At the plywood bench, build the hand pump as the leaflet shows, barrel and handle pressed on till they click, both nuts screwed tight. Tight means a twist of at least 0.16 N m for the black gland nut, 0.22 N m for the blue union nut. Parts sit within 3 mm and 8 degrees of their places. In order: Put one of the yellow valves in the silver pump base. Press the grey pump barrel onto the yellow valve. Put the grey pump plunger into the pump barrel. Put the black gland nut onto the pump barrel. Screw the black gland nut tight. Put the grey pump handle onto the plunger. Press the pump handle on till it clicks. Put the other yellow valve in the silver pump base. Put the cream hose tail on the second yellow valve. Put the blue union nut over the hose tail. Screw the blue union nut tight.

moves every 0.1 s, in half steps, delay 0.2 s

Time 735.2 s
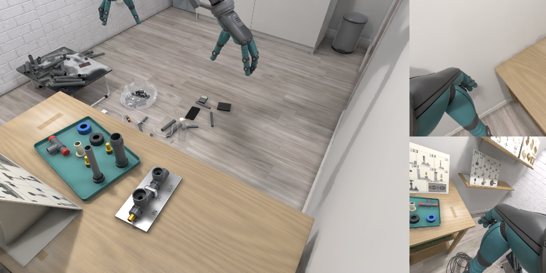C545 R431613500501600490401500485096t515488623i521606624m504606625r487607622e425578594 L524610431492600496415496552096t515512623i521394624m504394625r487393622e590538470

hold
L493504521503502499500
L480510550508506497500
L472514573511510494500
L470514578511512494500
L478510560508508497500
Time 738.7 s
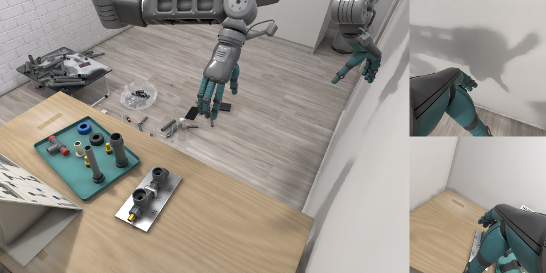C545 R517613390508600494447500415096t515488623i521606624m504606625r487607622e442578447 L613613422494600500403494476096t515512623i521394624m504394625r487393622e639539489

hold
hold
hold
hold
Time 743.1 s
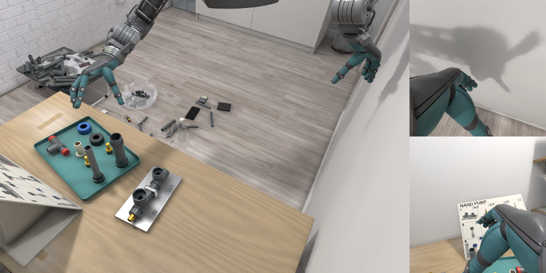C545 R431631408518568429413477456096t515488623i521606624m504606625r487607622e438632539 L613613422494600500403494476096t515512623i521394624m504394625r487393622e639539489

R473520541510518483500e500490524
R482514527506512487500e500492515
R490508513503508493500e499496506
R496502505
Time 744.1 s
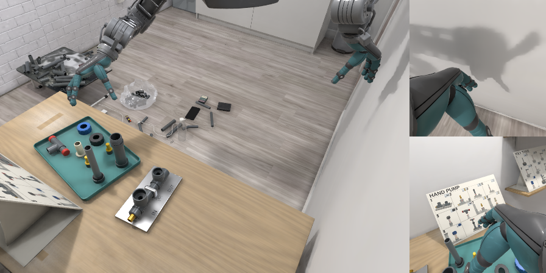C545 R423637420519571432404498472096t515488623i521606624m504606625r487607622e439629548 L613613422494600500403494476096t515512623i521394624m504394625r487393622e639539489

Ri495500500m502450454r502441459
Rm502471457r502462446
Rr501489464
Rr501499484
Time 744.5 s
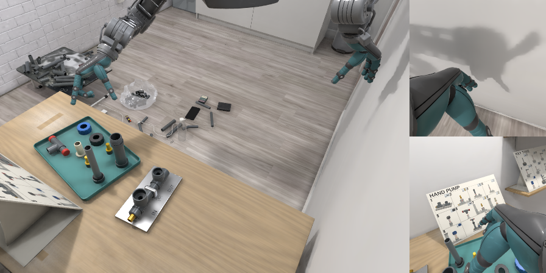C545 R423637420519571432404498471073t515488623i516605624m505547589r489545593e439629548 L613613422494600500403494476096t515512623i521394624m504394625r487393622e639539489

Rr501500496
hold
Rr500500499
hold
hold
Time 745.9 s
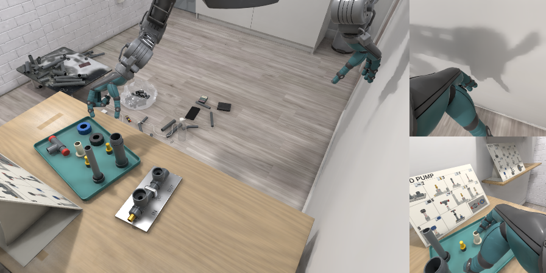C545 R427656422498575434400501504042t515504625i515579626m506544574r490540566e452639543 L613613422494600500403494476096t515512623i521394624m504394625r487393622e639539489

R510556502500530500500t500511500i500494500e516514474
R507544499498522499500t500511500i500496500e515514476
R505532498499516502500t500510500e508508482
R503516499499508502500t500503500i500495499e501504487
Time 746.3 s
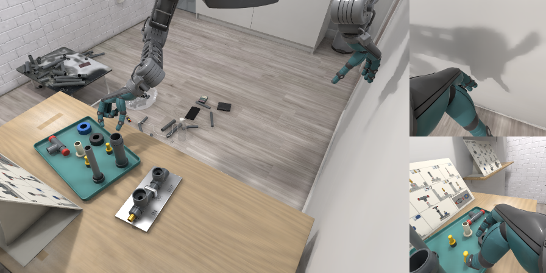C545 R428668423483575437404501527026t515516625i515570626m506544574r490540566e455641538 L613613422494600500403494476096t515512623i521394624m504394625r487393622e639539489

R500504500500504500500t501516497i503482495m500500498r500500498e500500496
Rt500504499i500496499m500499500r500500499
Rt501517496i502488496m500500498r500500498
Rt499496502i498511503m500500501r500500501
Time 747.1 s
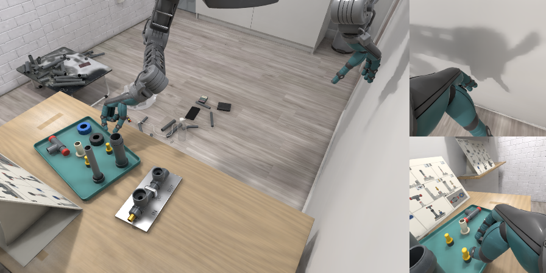C545 R429671423479575437406500533012t515528624i515565625m507544574r490540566e456642535 L613613422494600500403494476096t515512623i521394624m504394625r487393622e639539489

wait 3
R497520481
R494540464
R492544459
R490536467t500506500i500494500
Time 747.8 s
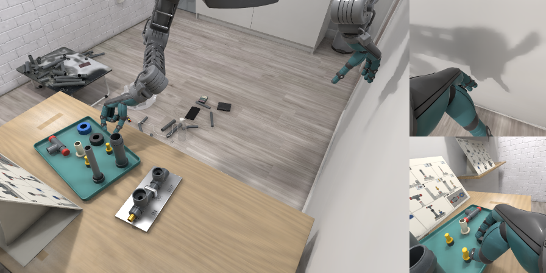C545 R429673422479575437406500533014t515527624i515567626m507544574r490540566e456643534 L613613423494600500403494476096t515512623i521394624m504394625r487393622e639539489

R493522482500498500500
R496508494t500506500i500494500
R498502499t500505500i501494500
Rt500504500i501494500
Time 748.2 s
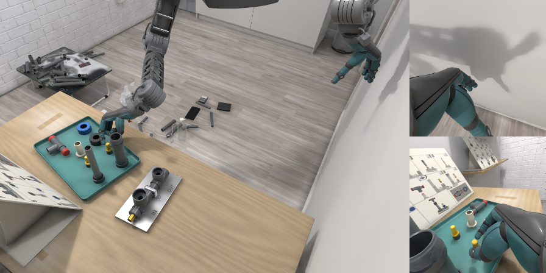C545 R427680415479575437405500532008t515531624i515563626m507544574r490540566e457644528 L613613422494600500403494476096t515512623i521394624m504394625r487393622e639539489

Rt500504500i501494500
Rt500503499i500496499
Rt500507497i501492497m500500498r500500498
Rt501510497i502490496m500500497r500500497
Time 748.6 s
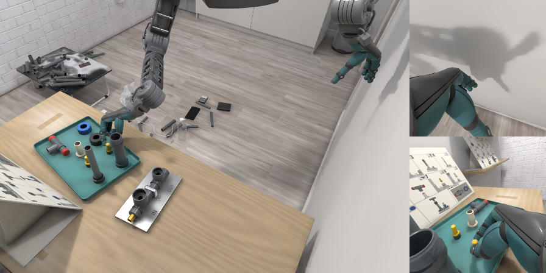C545 R427681415479575437405500532002t515534625i516558627m507544574r490540566e457644528 L613613422494600500403494476096t515512623i521394624m504394625r487393622e639539489

Rt501510497m500500497
Rt501511497i501490497m500500497r500500497
Ri501490497m500500497r500500497
Rm500500497
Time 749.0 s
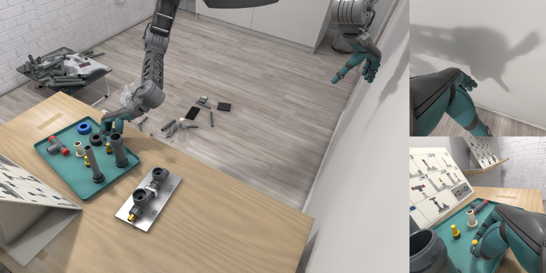C545 R427681415479575437405500532001t515534624i516557626m507544572r490540563e457644528 L613613422494600500403494476096t515512623i521394624m504394625r487393622e639539489

R502496501m500500497r500500497
R502478505500498500500e490496507
R507458514502494501500m500500497r500501497e484492517
R525448533505484502500e479484543
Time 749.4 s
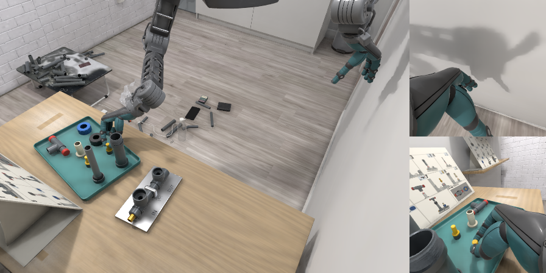C545 R427680415479575437405500532001t515535624i516557626m507544568r490540560e457644528 L613613422494600500403494476096t515512623i521394624m504394625r487393622e639539489

R548448545507472503500m500500497r500501498e475478561
R568448530507466503500e476480544
R577446499507466503500e478488510
R579446465505466502500m500501498r500501499e483498475
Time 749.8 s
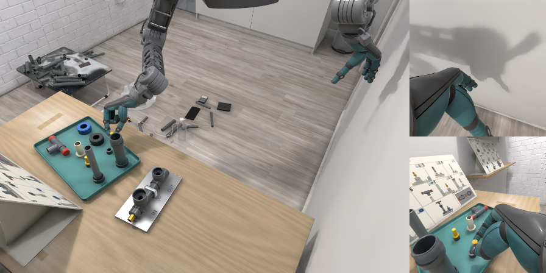C545 R432671421485577438402498521001t515535624i516557626m507544565r490541557e452641536 L613613422494600500403494476096t515512623i521394624m504394625r487393622e639539489

R575454444504466500500e484504451
R568464432503468499500e487506435
R560470424501468498500e489506427
R552478413499468497500e490504423
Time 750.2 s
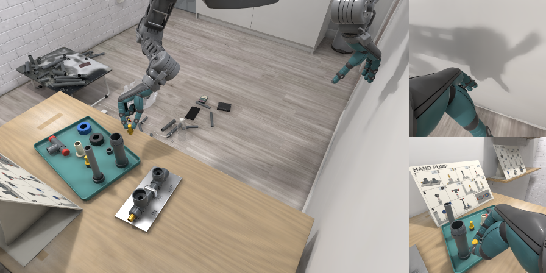C545 R449660416499579439400496496001t515535624i516557626m507545563r490542556e449640532 L613613422494600500403494476096t515512623i521394624m504394625r487393622e639539489

R543484408499470497500e494500421
R533492401499472497500e495494421
R524500397498474495500e495492423
R513510396496474494500e495488428
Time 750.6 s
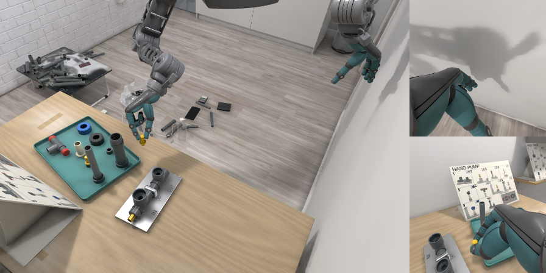C545 R461655399514579441404497474001t515535624i516557626m507545562r490543556e447641516 L613613423494600500403494476096t515512623i521394624m504394625r487393622e639539489

R502516398496476494500e495486432
R494522405495478496500e494482438
R488524414495482496500
R484522432495486496500
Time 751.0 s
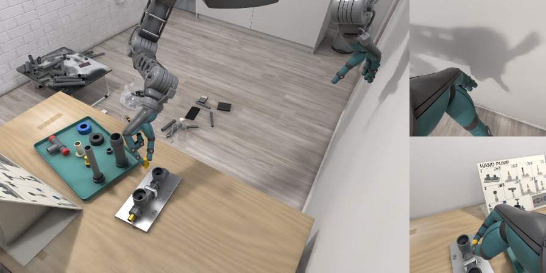C545 R465657377527578443410499456001t515535624i516557626m507545562r490543556e446639500 L613613422494600500403494476096t515512623i521394624m504394625r487393622e639539489

R486518452495490496500
R491512476
hold
R500502500500500500500
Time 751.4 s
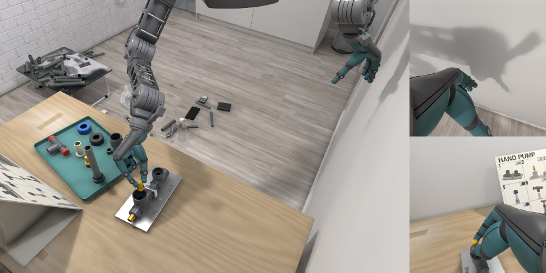C545 R463661362535575444415500447001t515535624i516557626m507545562r490543556e446635491 L613613422494600500403494476096t515512623i521394624m504394625r487393622e639539489

hold
hold
R497506501
R497510503
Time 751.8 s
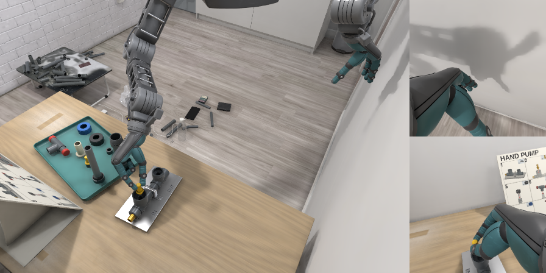C545 R463661361536575444416500446001t515535624i516557626m507545562r490543556e446635490 L613613422494600500403494476096t515512623i521394624m504394625r487393622e639539489

R498512504
R499510502t503510497
R500512500
R500512500
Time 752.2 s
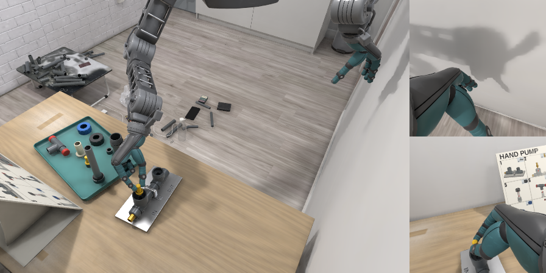C545 R462663362536575444416500446001t515535624i516557626m507545562r490543556e446636491 L613613422494600500403494476096t515512623i521394624m504394625r487393622e639539489

R500512500
R500512500
R500512500t500510497
R500512500
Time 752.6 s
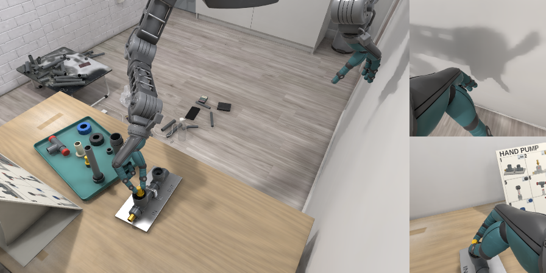C545 R462666362536575444416500446001t517535624i516557626m507545562r490543556e446636491 L613613422494600500403494476096t515512623i521394624m504394625r487393622e639539489

R500512500
R500512500
R500512500
R502514501
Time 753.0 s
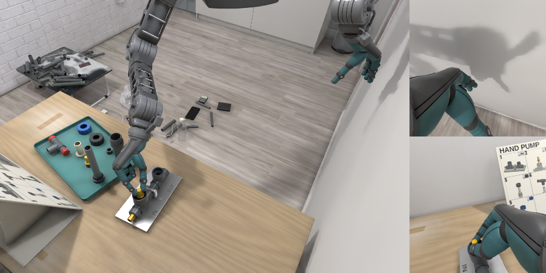C545 R462668361536575444416500446001t516535624i516557626m507545562r490543556e447637491 L613613422494600500403494476096t515512623i521394624m504394625r487393622e639539489

R502512501
R500510500
R500506500
R500500500
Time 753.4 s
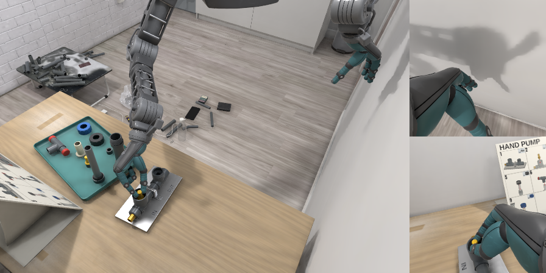C545 R462671361536575444416500446001t516535624i516557626m507545562r490543556e448637492 L613613422494600500403494476096t515512623i521394624m504394625r487393622e639539489

hold
hold
hold
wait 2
R499496502t500506498i501494498
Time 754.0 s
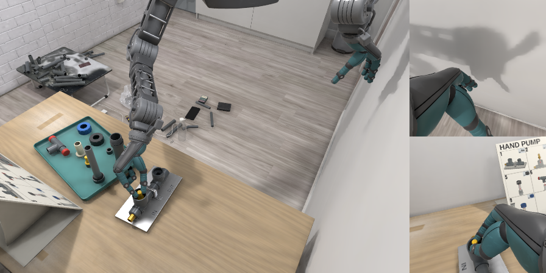C545 R462671361536575444416500446001t516535624i516557626m507545562r490543556e448637491 L613613422494600500403494476096t515512623i521394624m504394625r487393622e639539489

R499494502t500501500i500499500
Rt500498500i500502500
Rt500496500i499504500
Rt500493499i499509499m500500502r500499502
Rt500492500i499510499r500499505
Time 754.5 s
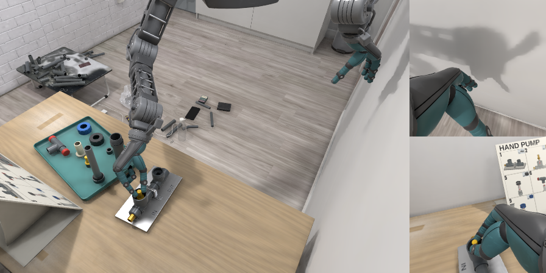C545 R462670362536575444416500446003t515533625i516558626m507545562r490543556e448637492 L613613422494600500403494476096t515512623i521394624m504394625r487393622e639539489

Rt500492500i500506499m500499507r500498506
Rt499493500i500503500m500497506r500498506
Rt499500500m499499507r500499505
R499498502t500503500i500499500m499500505r500500504
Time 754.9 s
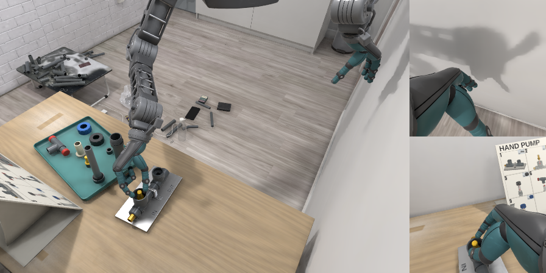C545 R462670361536575444416500446015t515526624i515567625m507545565r490541560e448637492 L613613422494600500403494476096t515512623i521394624m504394625r487393622e639539489

R494490508i500499500
R487480518m500500502
R486476522
R489476519m500500501
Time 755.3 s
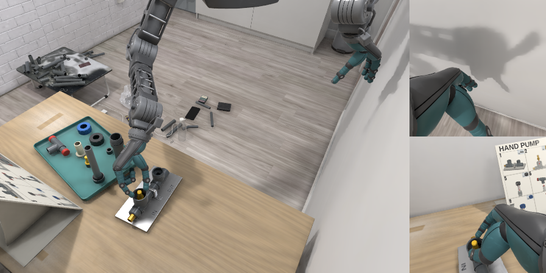C545 R462669362536575444416500446014t515526624i515568625m506543573r490540566e447637492 L613613422494600500403494476096t515512623i521394624m504394625r487393622e639539489

R493484510
R498494504
hold
hold
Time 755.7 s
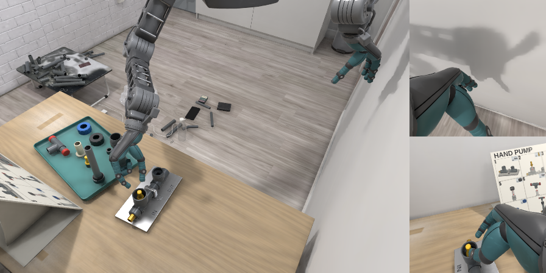C545 R459664366536575444416500446014t515527624i515567625m506543574r490540566e444636496 L613613422494600500403494476096t515512623i521394624m504394625r487393622e639539489

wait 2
Rt500496501i500505501m500500504
Rt499484502i500516502m499504521
Rt500471501i503528501m498525543
Rt500467498i506530498m498549544
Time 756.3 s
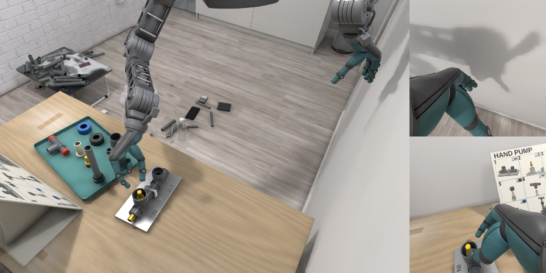C545 R459664366536575444416500446017t515525625i515571626m506543576r490540566e444636496 L613613422494600500403494476096t515512623i521394624m504394625r487393622e639539489

Rt501476497i504520498m500557528
Rt500488497i506511498m502536508
Rm502519500
hold
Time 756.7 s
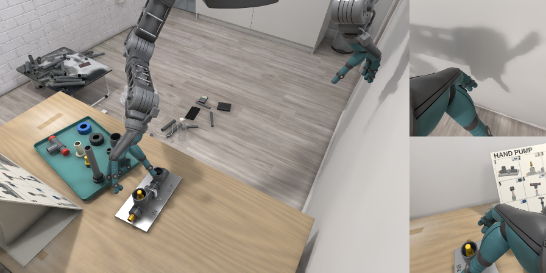C545 R459664366536575444416500446094t515490624i520604625m504595626r490540566e444636496 L613613422494600500403494476096t515512623i521394624m504394625r487393622e639539489

hold
hold
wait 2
R494480515500502500500t500508501i500494501m500495500
R487460534500506500500t500517501i500484501m500487500
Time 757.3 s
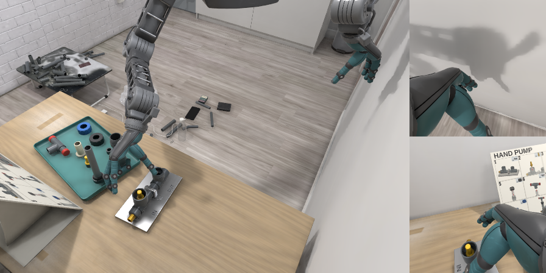C545 R459664366536575444416500446096t515488623i524606624m506606625r490540566e444636496 L613613422494600500403494476096t515512623i521394624m504394625r487393622e639539489

R476450559501510498500t500516501i500485501m500487500e474496548
R468452578499512497500t500514500i500488500m500488500e469496565
R461456588499512497500t500507500i500489500m500488500e471494579
R459464593498512499500t500507500i500495500m500488500e480494585
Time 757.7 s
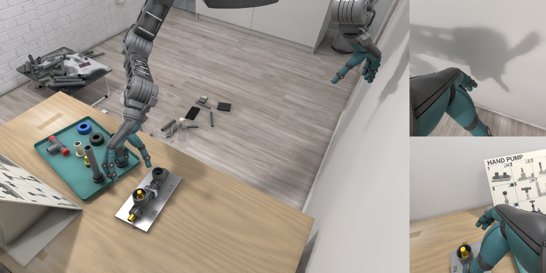C545 R456658373534575443414501450076t515502624i524592625m506595625r490540566e441636501 L613613422494600500403494476096t515512623i521394624m504394625r487393622e639539489

R458472595498510499500t500505500i500495500m500495500e487492593
R456480594498510499500t500501500i500499500m501500500e494492598
R453494595498510499500t500505500i500496500m500499500r500500499e501488601
R453510591496510498500t500499500i499500500m501500500r500500501e511486603
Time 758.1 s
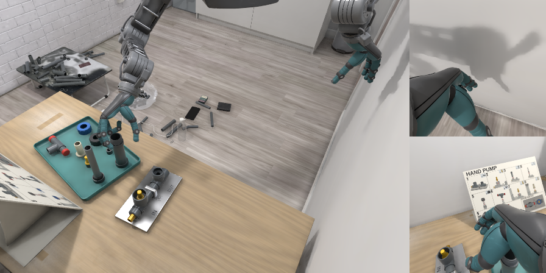C545 R448650392530573439410501457056t515512624i524583625m506582625r490540566e436635519 L613613422494600500403494476096t515512623i521394624m504394625r487393622e639539489

R459534572496510500500t500504500i500498500m500497500r500500499e522490589
R468556547497508501500t500499500i500500499m500498500r500500501e530498561
R483558519498506499500i500499500e529508528
R494548499498506499500t500499500e522512505
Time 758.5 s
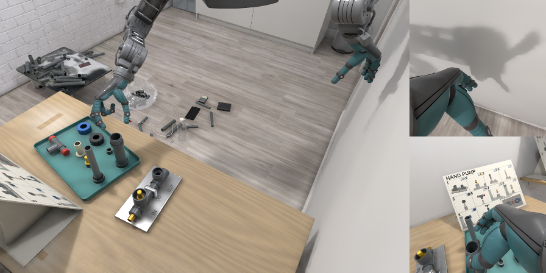C545 R438651410526572435407501464053t515513624i523581625m507582625r490540566e439632540 L613613423494600500403494476096t515512623i521394624m504394625r487393622e639539489

R499528493e512510497
Re505504498
hold
hold
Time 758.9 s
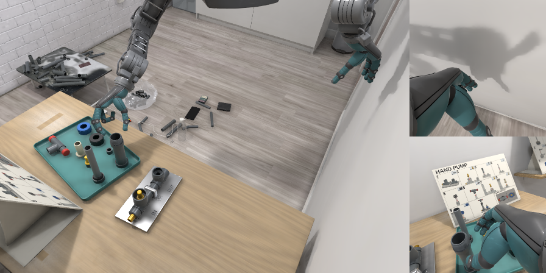C545 R436661412523571434405500467052t515513624i523580625m506580625r490540566e443634543 L613613422494600500403494476096t515512623i521394624m504394625r487393622e639539489

R505518483i500501500
R514538464
R516542459
R513536466t500506500i500494500m500494500
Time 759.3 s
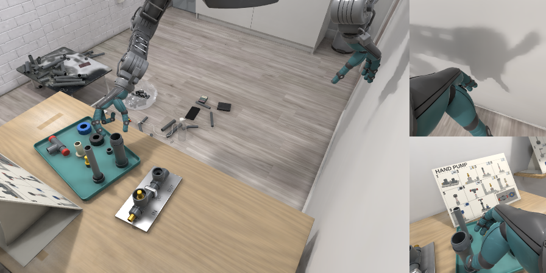C545 R436663411523571434405500467052t515513624i523580625m506580625r490540566e444635542 L613613423494600500403494476096t515512623i521394624m504394625r487393622e639539489

R506522481t500512500i500488500m500488500
R503510493t500512500i500488500m500488500
R501502498t500510500i500489500m500489500
Rt500505500i500494500m500495500
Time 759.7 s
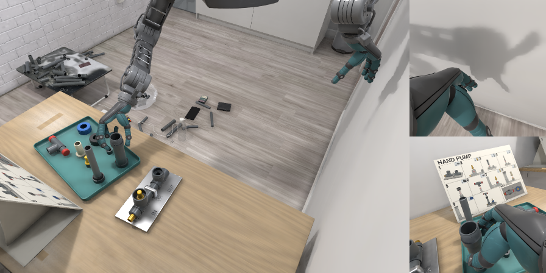C545 R439670404523571434405500467041t515519624i524575626m506575625r490540566e447639535 L613613422494600500403494476096t515512623i521394624m504394625r487393622e639539489

Rt500505499i500497499m500498499r500500499
Rt502519494i499492497m499493496r500500497
Rt503532488i498486495m499487494
Rt504534487i498483495m499485494r500500497
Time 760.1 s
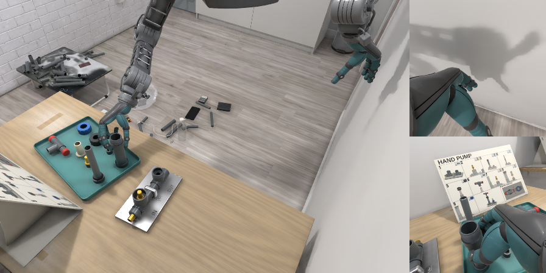C545 R439670403523571434405500467029t515523625i524567626m506567626r490540566e447639535 L613613422494600500403494476096t515512623i521394624m504394625r487393622e639539489

Rt504533487i497481494m500483493r500500497
Rr500500497
Rr500500497
Rr500500497
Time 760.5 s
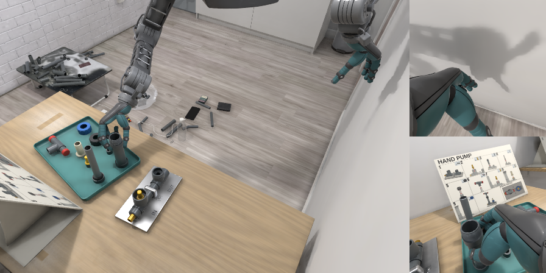C545 R439670403523571434405500467026t515526624i524568625m506567625r490540562e447639535 L613613422494600500403494476096t515512623i521394624m504394625r487393622e639539489

R500494500
R502472496500498500500r500501497
R504446486e474490484
R516432459500494504500
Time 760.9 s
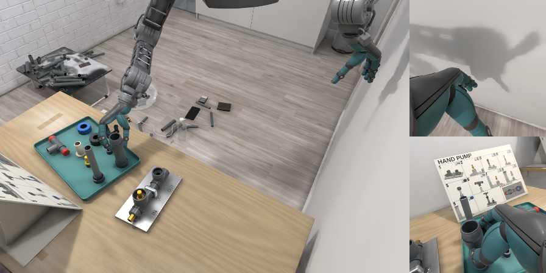C545 R439670403523571434405500467026t515526624i523568625m507567625r490540559e447639535 L613613422494600500403494476096t515512623i521394624m504394625r487393622e639539489

R531430431501488507500m499484494r500501499
R547436414504486506500e478498401
R553444410505486504500e484494392
R553452410505486502500t503532488r500501500e492490389
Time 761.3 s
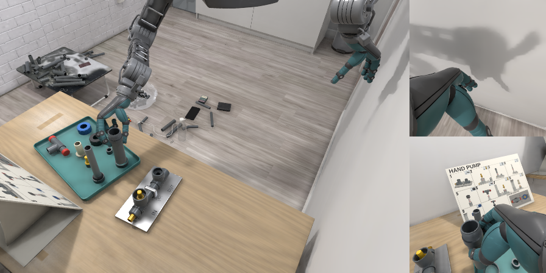C545 R442658396525572435407498463026t515526624i523568625m507567625r490542556e442638526 L613613423494600500403494476096t515512623i521394624m504394625r487393622e639539489

R555460411507486503500e501486389
R555470411508486501500e510484393
R549480414509486500500t503530489i498482495m499485494
R536498433507490499500i498483495
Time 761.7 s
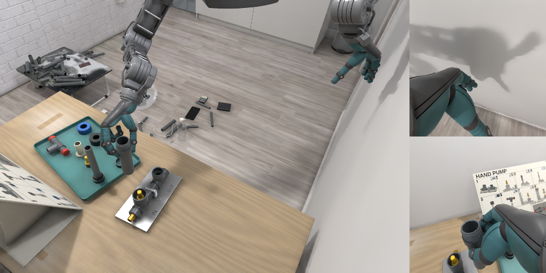C545 R454648377529576441411497454026t515526624i523568625m507567625r490543556e440636503 L613613423494600500403494476096t515512623i521394624m504394625r487393622e639539489

R522510455504492500500
R511514481t503529490
R502506495t503528490m499486495
hold
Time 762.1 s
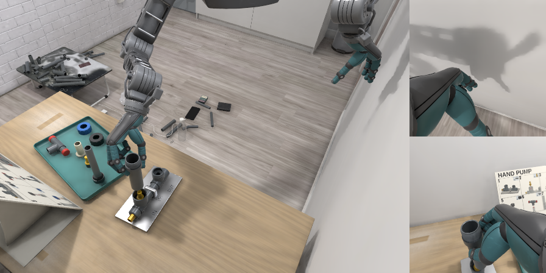C545 R462646362533578448415500447026t515526624i523568626m507567625r490543556e444633487 L613613422494600500403494476096t515512623i521394624m504394625r487393622e639539489

hold
R498500499498500499500t503527491i499484495
R497504501491500496500
R495510502484500493500
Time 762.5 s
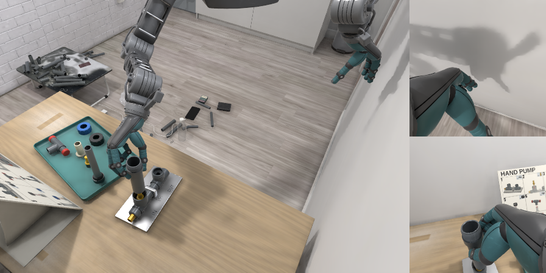C545 R462647362534578448416500446026t515526624i523568626m506567625r490543556e445633486 L613613422494600500403494476096t515512623i521394624m504394625r487393622e639539489

R497514503485500494500m499487495
R499512502t503526491i497486496
R500510500
R501510498
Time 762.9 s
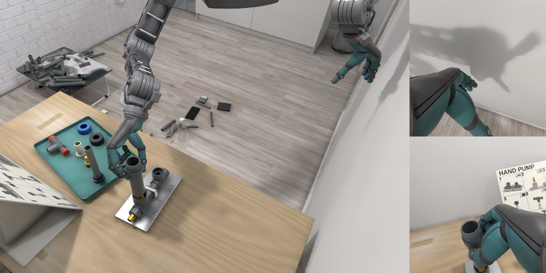C545 R462649362536573442416499446026t515525624i525567626m506566625r490543556e445635490 L613613423494600500403494476096t515512623i521394624m504394625r487393622e639539489

R500512500t503528490i498484495
R500512500
R500512500t503529489m500486494
R500510500
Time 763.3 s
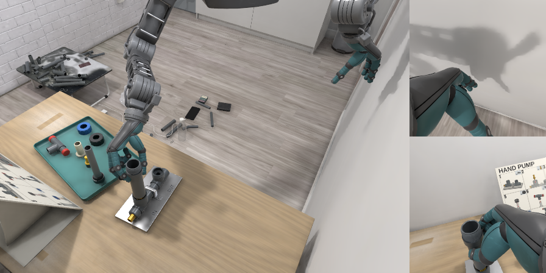C545 R462651362537572441416499446027t515526624i524567626m506566625r490543556e446636491 L613613422494600500403494476096t515512623i521394624m504394625r487393622e639539489

hold
hold
hold
R500506500t503531489i497482494m499485494
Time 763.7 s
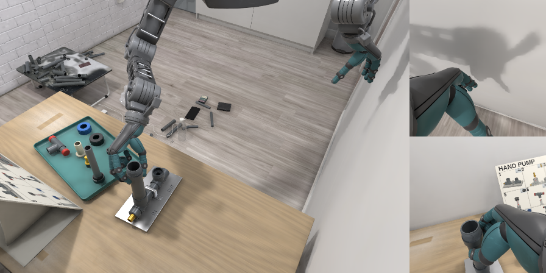C545 R462653362537572441416499446026t515526624i524567626m507566625r490543556e446636492 L613613422494600500403494476096t515512623i521394624m504394625r487393622e639539489

R500512500e497498503
R500524504t503532488e498500505
R499532506t503531489
R502536510
R503534512
